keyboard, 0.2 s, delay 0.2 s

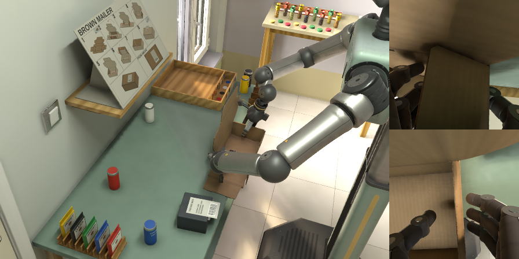R 291 1166 1441, -27 96 9, 38 2 93, 42, tips 0 -35 145, 23 25 146, 0 25 146, -23 25 146. L 181 1190 1280, 17 57 81, -98 3 19, 48, tips 0 40 144, 23 -49 145, 0 -26 146, -23 -26 146. Base. Camera 2023, 3 63 77, 100 -4 0

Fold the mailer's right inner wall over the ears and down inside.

R> d1 r11 l1 x5 thumb 0 1 0 L> x15
